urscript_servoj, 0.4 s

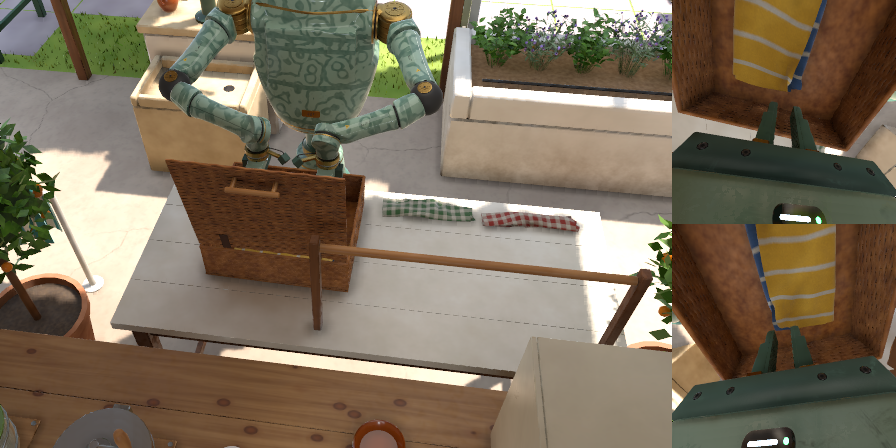R joints 74 28 -90 98 -139 99 131, 439 -103 196, 5 1 -100, 100 -1 5, 20. L joints 82 26 -100 96 103 -90 9, 443 96 194, 4 -1 -100, -100 -1 -4, 20. Torso joints 499. Base. Camera 1737 304 1474, -68 -10 -73, -14 99 0
servoj([1.2908, 0.4931, -1.5688, 1.7059, -2.4321, 1.7288, 2.2815]) # right
rq_move(209) # right
servoj([1.4284, 0.4577, -1.7514, 1.6714, 1.8063, -1.5645, 0.1581]) # left
rq_move(210) # left
set_torso([0.499])
set_base([0.000, 0.000, 0.0000])

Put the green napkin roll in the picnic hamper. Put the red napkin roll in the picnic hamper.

servoj([1.2923, 0.4876, -1.5703, 1.7035, -2.4334, 1.7317, 2.2835]) # right
servoj([1.4271, 0.4639, -1.7504, 1.6749, 1.8043, -1.5620, 0.1549]) # left
set_base([-0.002, 0.053, -0.0016])
